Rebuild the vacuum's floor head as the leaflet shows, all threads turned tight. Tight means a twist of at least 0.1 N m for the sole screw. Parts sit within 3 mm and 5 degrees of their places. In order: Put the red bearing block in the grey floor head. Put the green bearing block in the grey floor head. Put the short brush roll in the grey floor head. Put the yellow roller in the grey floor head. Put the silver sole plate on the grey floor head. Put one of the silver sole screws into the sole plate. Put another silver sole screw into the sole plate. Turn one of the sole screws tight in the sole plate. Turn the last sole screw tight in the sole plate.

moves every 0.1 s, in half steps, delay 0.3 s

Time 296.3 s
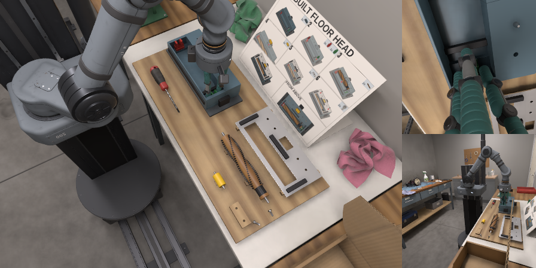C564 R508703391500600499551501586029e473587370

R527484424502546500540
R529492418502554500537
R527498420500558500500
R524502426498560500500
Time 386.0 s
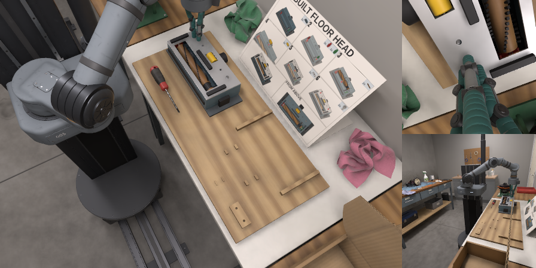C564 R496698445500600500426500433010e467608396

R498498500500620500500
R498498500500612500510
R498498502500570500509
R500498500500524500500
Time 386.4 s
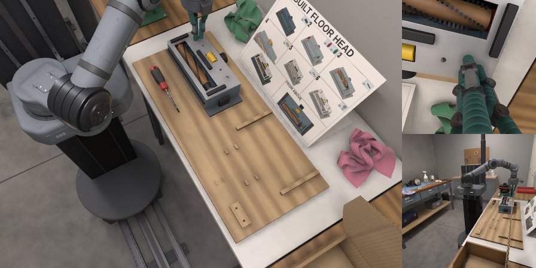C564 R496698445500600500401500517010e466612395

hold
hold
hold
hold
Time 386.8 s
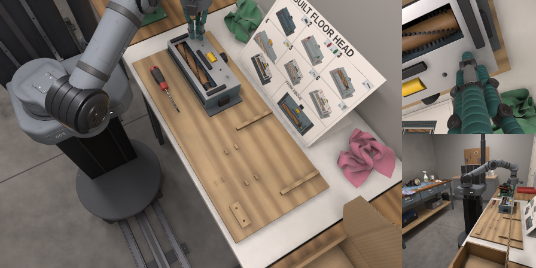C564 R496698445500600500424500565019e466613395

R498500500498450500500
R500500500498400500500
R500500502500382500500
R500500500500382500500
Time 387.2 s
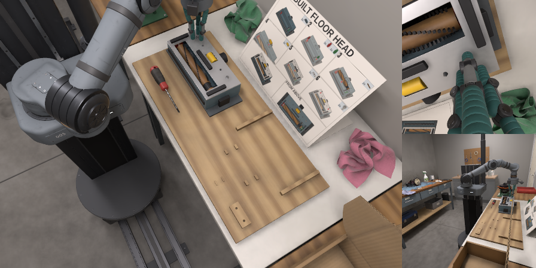C564 R496698445500600500424500565019e466613395

R500500500500380500500
R500500500500380502500
R500500500500380502500
R500500500500380500500e500494502
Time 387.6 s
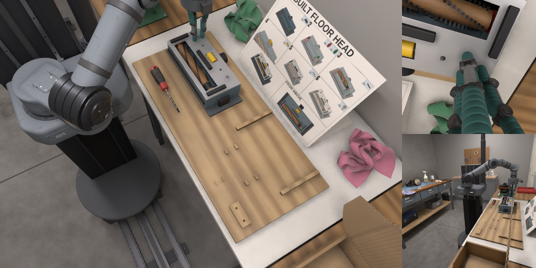C564 R496698445501600499401501490019e466610396

R500500500500380500500
R500500498500380500500
R500500500500380500500
R500500500500380502500
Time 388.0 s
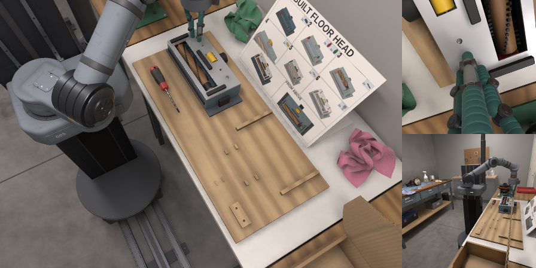C564 R496698445500600500446500416019e467608396

R500498500500380502500
R500500500500382500500
R500500500500382500500
R500500500500380500500
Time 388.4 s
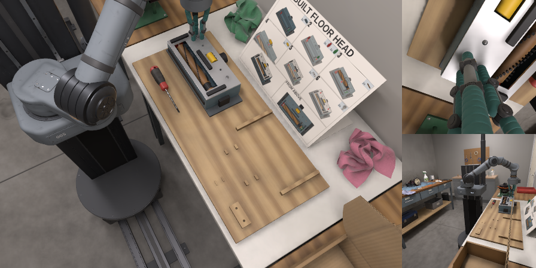C564 R496698445500600500533500406019e467605397

R500500500500380500500
R500500500498380500500
R500498500498380500500e502502506
R500500500500380500500
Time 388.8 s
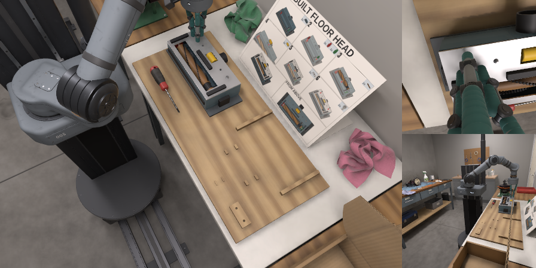C564 R496698445500600500594500466019e467603397

R500502500500380500500
R500500500500380500500
R500500502500380500500
R500500500500380500500
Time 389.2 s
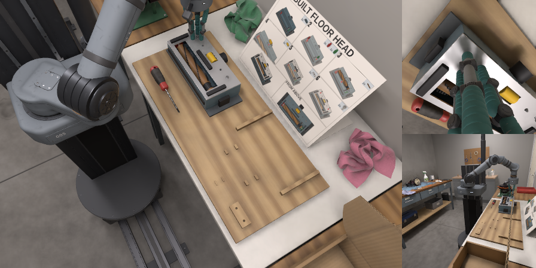C564 R496698445500600500585500553019e467602398

R500502498498382500500
R500500500498390500481
R500500502500430500500
R500500500500474500500
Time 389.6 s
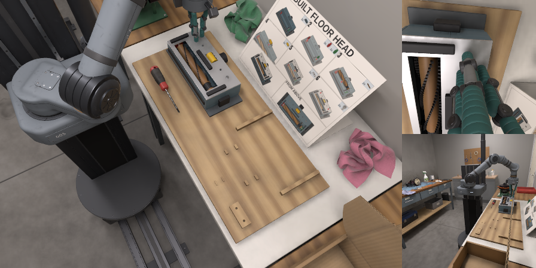C564 R496698445500600500511500599019e467601398

hold
hold
hold
hold
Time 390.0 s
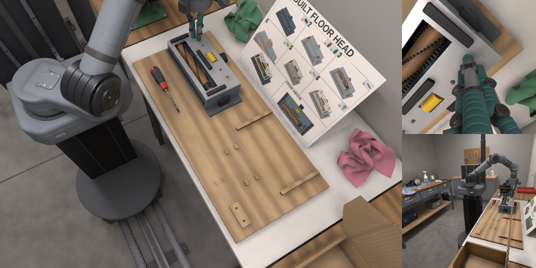C564 R496698445500600500458500591011e468600399

hold
R498500500500550500500
R498500500500600500500
R498500500500618500500
R498500500502620500500e498514492
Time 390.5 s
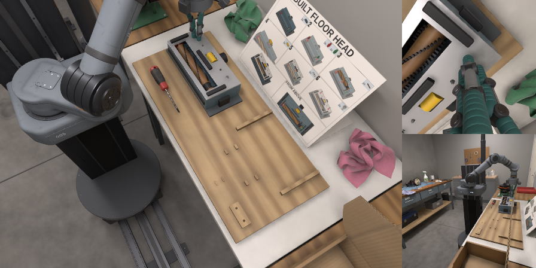C564 R496698445500600500459501591009e468600399

R498500500502620500500
R498500500500620500500
R498500500500620500500
R498500500500620500500
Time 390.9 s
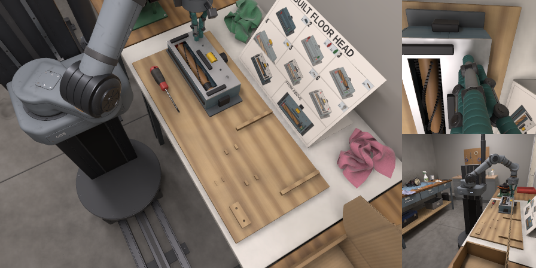C564 R496698445501600500537500593009e467601398

R498498500502620500500
R498498500502618500500
R498498500502618500500
R498498500500620500500
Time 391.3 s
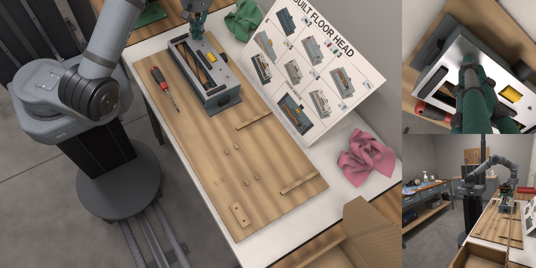C564 R496698445501600499596499528009e467603398

R498498500500620500500
R498498500502620500500
R498498500502620500500e500516494
R498498500500620500500
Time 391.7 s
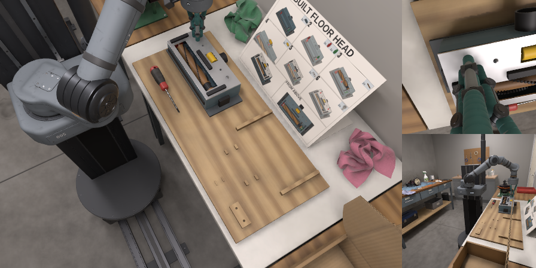C564 R496698445501600499582499443009e467604398

R498498500500620500500
R498498500500620500500
R498498500500620500500
R498498500500620498500
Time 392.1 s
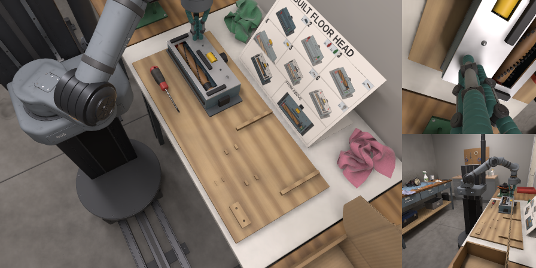C564 R496698445500600499517499401009e467607397

R498498500500620498500
R498498500500620500500
R498498500500620500500
R498498500500620500500e496516496
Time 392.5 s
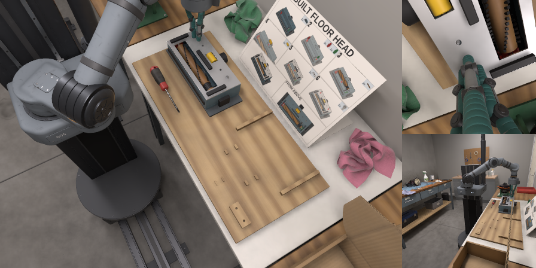C564 R496698445500600499425500433009e467609396

R498498500500620500500
R498498500500612500510
R498498500500570500509
hold
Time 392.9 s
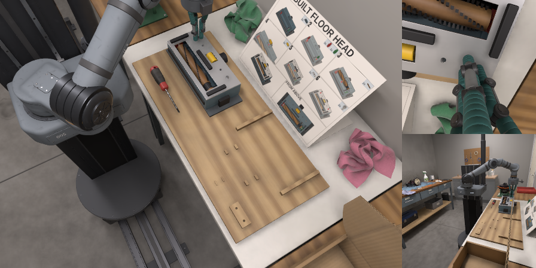C564 R496698445500600499400500505009e466611396

R502500500500504498500
hold
hold
hold
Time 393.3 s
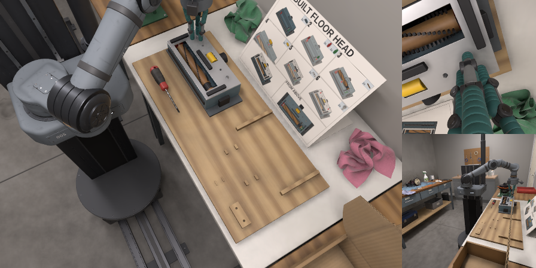C564 R495698445500600500424500565019e466613395

R500500500500450500500
R500500500500400502500
R500500500500380502500
R500500500500380500500
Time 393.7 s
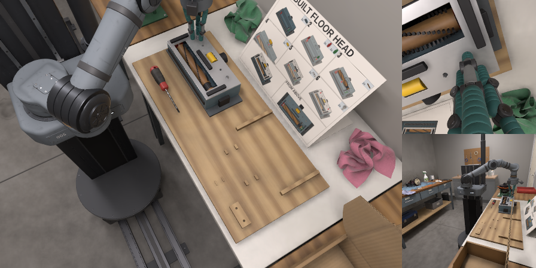C564 R496698445501600500424501565019e466613395

R500500500500380500500
R500498500500382500500
R500500500500382500500
R500500500500380500500
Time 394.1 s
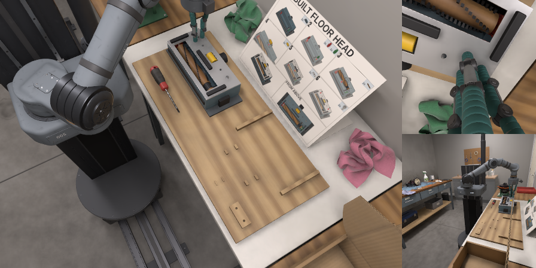C564 R496698445500600500402500478019e466610396

R500500498500380500500
R500500500500380500500e502498502
R500500500500380502500
R500500500500380502500
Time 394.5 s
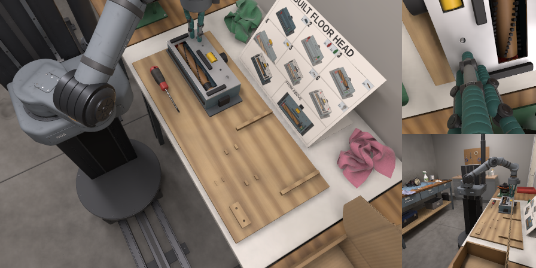C564 R496698445501600500456500410019e467607397

R500500500500380500500
R500500500500380500500
R500500500500380500500
R500500500500380500500
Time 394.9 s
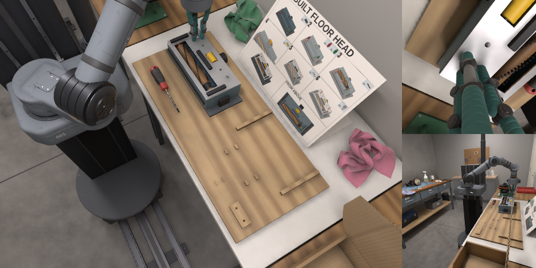C564 R496698445500600500533500405019e467606397

R500500500498382500500
R500500500498380500500
R500500500500380500500
R500498500500380500500
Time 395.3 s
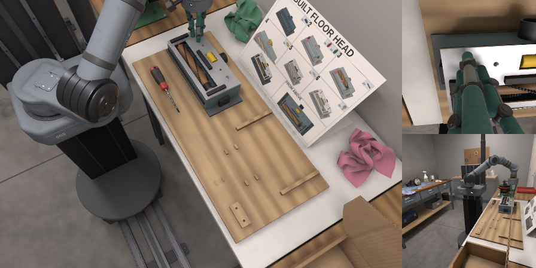C564 R496698445500600500597500478019e467603397

R500498500500380500500
R500500500500380500500
R500502500498382500500e500504502
R500500500498382500500
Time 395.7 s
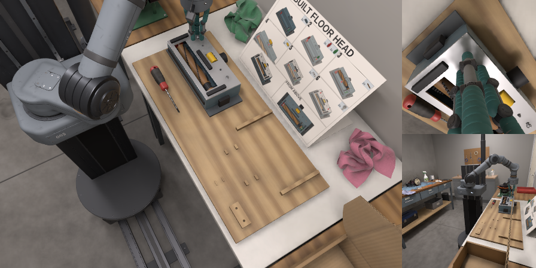C564 R496698445501600500585499553019e467602398

R500500500500380500500
R500500500500388500482
R500500500500430500500
R500500500500474500500
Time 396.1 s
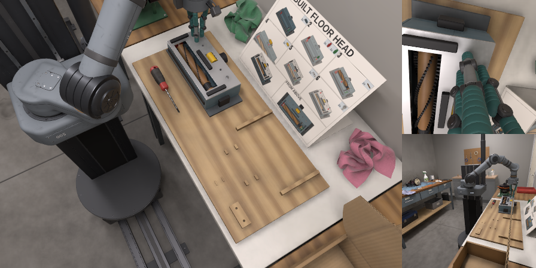C564 R496698445500600500511500599019e467601399

hold
hold
hold
hold
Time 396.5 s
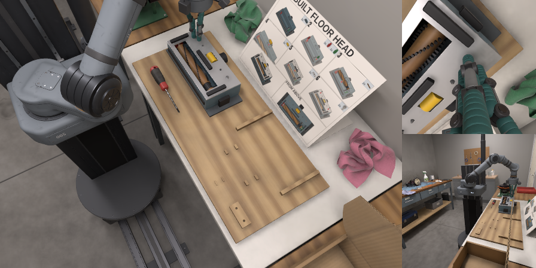C564 R496698445500600500458500591010e468600399

hold
R498500500500550500500
R498500500500600500500
R498500500500618500500
R498500500500618500500
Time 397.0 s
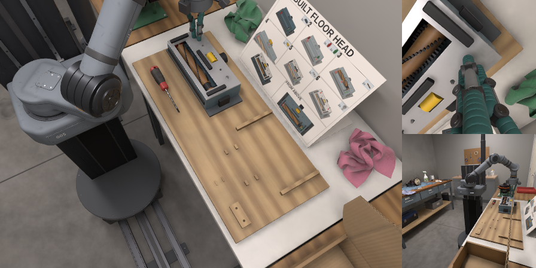C564 R496698445500600500458500591010e468600399

R498500500500620500500
R498500500500620502500
R498500500502620502500e502510496
R498500500502620500500
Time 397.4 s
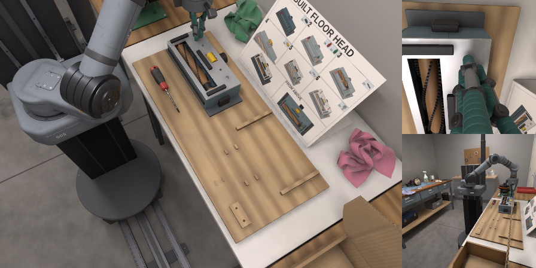C564 R496698445501600500527500596010e467601399

R498500500500620500500
R498500502500620500500
R498500502500620500500
R498500500502620500500e500514494
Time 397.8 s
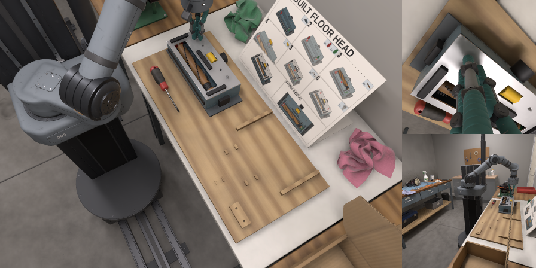C564 R496698445501600500596499529009e467602398

R498500500502620500500
R498500500502620500500
R498500502500620500500
R498500502500620500500
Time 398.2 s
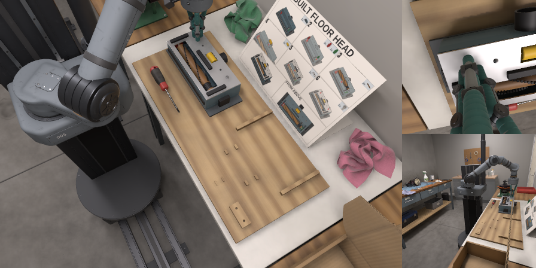C564 R496698445501600499588499452009e467604398

R498500500500620500500
R498500500502620500500
R498498500502620500500
R498498500500620500500
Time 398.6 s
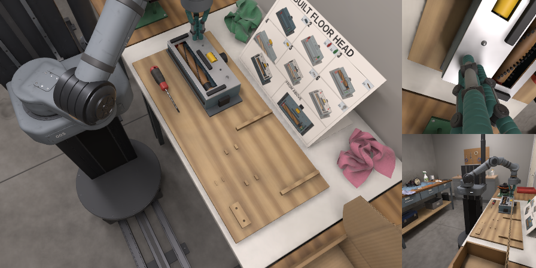C564 R496698445500600499517499401009e467606397

R498498502500620500500
R498498500500620500500
R498498500500618500500
R500498500500620500500e496522496
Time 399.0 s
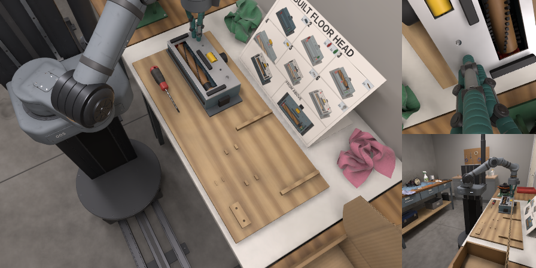C564 R496698445500600500426500433009e467608396

R498498500500622500500
R498498500500612498510
R498498500500568500509
R500500500500524500500
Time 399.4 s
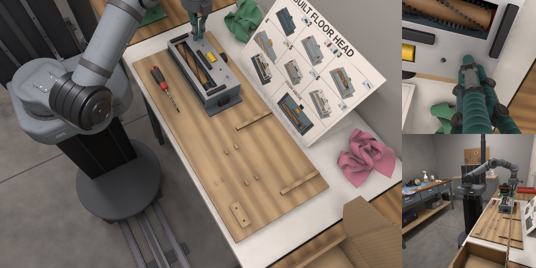C564 R496698445500600500400500505009e466611396

R504502500500504500500
hold
R500500500
hold
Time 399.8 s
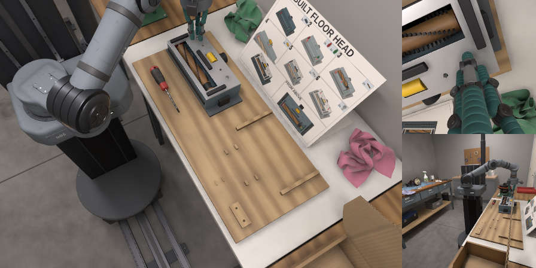C564 R496698445500600500424500565019e466613395

hold
hold
R500500500500450500500
R500500500500400500500
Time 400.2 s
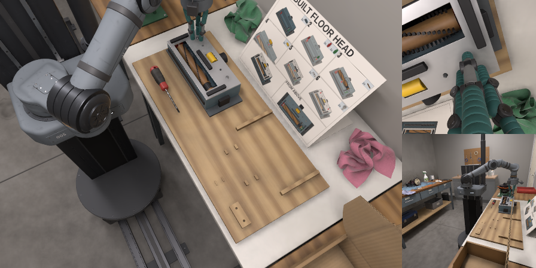C564 R496698445500600500424500565019e466613395

R500500500500382500500
R500500500500380500500
R500498500500380500500
R500498500500380500500
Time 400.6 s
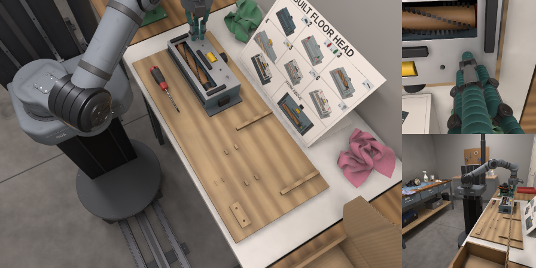C564 R496698445500600500403500523019e466612395

R500500500500380500500
R500500500500380500500
R500500500498382500500
R500500500500382500500
